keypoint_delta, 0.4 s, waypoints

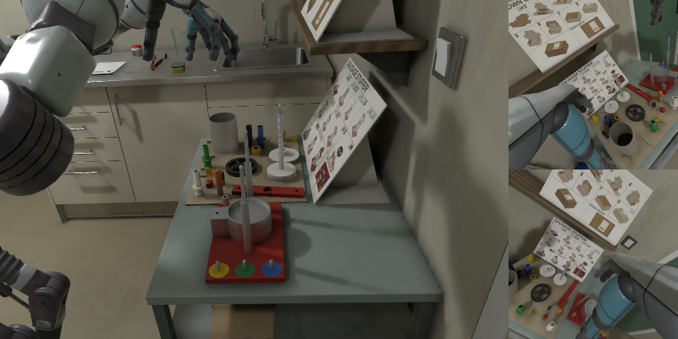R -167 177 814, 0 100 0, 100 0 -4, 119, tips 21 -14 152, 30 130 154, 6 130 155. L -152 270 1167, 0 100 -9, -95 3 31, 119, tips 21 14 152, 30 -130 154, 6 -130 154. Base. Camera 1419, -3 51 86, 100 6 0

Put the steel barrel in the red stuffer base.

R500499500t500500500i500500500 L535573429504498532496505511i500500500m500500500 B500500500
